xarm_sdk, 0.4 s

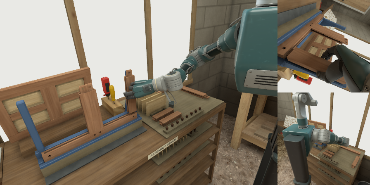R 531 -14 225, 87 -37 -32, 39 92 1, 37, tips 17 20 125, 24 73 126, 8 71 125, -10 43 56, -22 42 51. Base. Camera 132 591 567, 46 -78 -43, -88 -47 -8
arm.set_servo_cartesian([531.1, -13.7, 225.2, 177.9, 71.2, 155.0])
arm.set_gripper_position(330)
arm.move_thumb(16.6, 19.8, 124.6)
arm.move_index(24.2, 73.1, 125.5)
arm.move_middle(7.7, 71.2, 124.9)
arm.move_ring(-9.9, 43.2, 56.0)
arm.move_little(-21.9, 41.5, 51.0)
base.move(0.0, 0.0, 0.0)

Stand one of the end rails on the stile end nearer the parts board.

arm.set_servo_cartesian([533.7, -13.3, 215.2, 179.6, 70.3, 157.5])
arm.set_gripper_position(202)
arm.move_thumb(21.8, 66.7, 104.6)
arm.move_index(21.2, 47.2, 117.5)
arm.move_middle(5.7, 50.4, 116.9)
arm.move_ring(-10.0, 43.4, 56.0)
arm.move_little(-21.5, 41.5, 50.9)
